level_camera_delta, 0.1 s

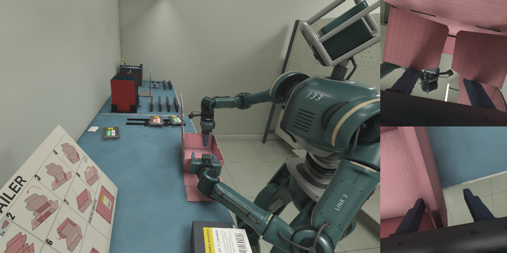R 123 497 942, 1 100 -2, -9 2 100, 69. L 98 449 709, 0 14 99, -100 0 0, 75. Base. Camera 532, 4 41 91, 100 -9 0

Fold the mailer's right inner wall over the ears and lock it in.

R499511498501500500460 L501509499499500499501 B500500500
